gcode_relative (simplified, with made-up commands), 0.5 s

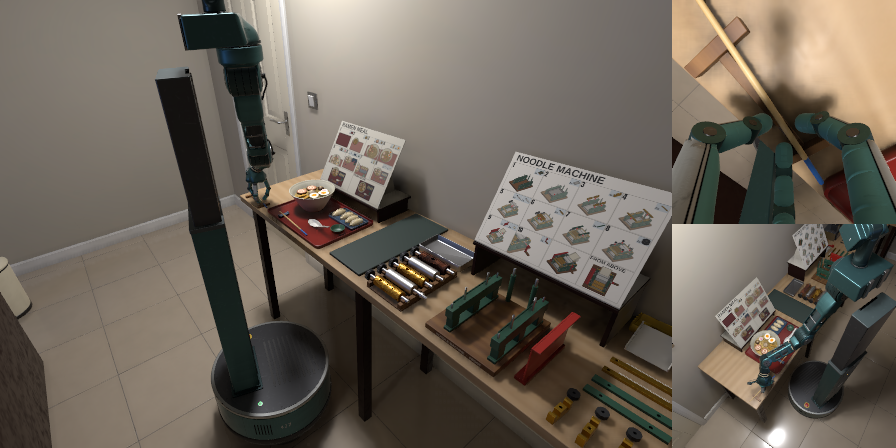R 115 462 26, 0 0 -100, 63 -78 0, 28, tips 0 -23 152, 19 11 153, -19 11 153. Base. Camera -58 -1257 836, 27 82 -50, 94 -33 -5

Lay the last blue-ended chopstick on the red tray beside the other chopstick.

G91 G1 X-0.4 Y0.0 Z-3.0 A0.0 B0.0 C0.0 S18.9
M100 (thumb) 0.0 5.2 0.0
M100 (index) -5.2 -3.0 0.0
M100 (middle) 4.2 -2.9 0.0
